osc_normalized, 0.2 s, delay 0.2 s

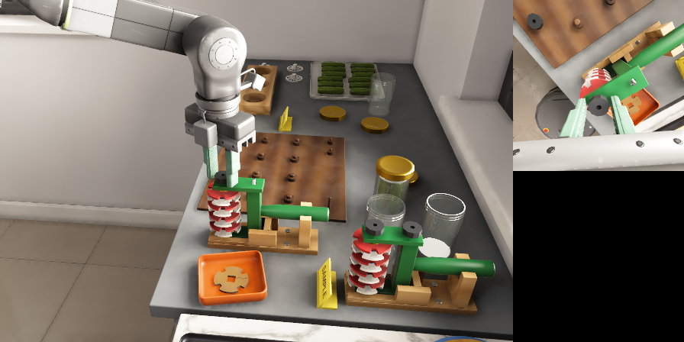R 528 -319 145, -1 0 -100, 1 -100 0, 33. Base. Camera 28 -770 596, 67 50 -55, 60 -80 -1

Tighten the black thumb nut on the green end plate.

[-0.006, -0.001, 0.000, -0.005, -0.012, 0.636, 0.39, 0.000, 0.000, 0.000]
